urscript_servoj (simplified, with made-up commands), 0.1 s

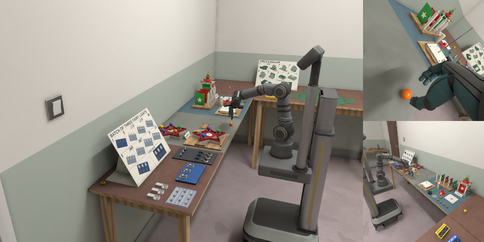R joints 22 2 5 112 -39 49 74, 434 -194 851, 0 0 -100, 35 -93 0, 37, tips 12 15 104, 20 64 105, 5 64 105. Torso joints 351. Base. Camera 26 1868 1640, 34 -87 -37, -93 -36 -1
servoj([0.3874, 0.0297, 0.0930, 1.9540, -0.6884, 0.8572, 1.2945])
rq_move(138)
set_thumb([0.012, 0.015, 0.104])
set_index([0.020, 0.064, 0.105])
set_middle([0.005, 0.064, 0.105])
set_torso([0.351])
set_base([0.000, 0.000, 0.0000])

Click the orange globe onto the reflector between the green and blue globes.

servoj([0.3846, 0.0479, 0.0913, 1.9875, -0.7200, 0.8189, 1.3407])
set_thumb([0.013, 0.015, 0.104])
set_base([0.000, 0.000, 0.0001])
